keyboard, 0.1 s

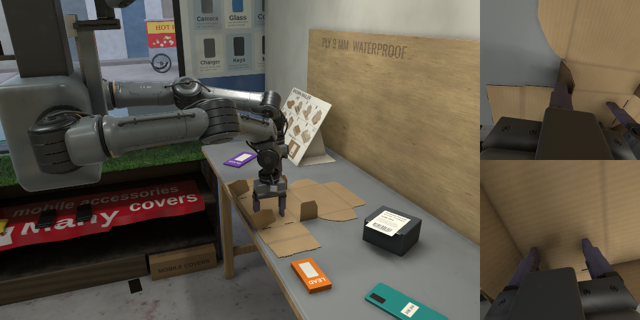R 78 622 1056, 0 100 0, 97 0 25, 75. L 123 573 1251, 6 99 -14, 33 -15 -93, 0. Base. Camera 637, -1 37 93, 100 3 0

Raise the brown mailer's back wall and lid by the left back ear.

L> d9 r1 w11 i3 l2
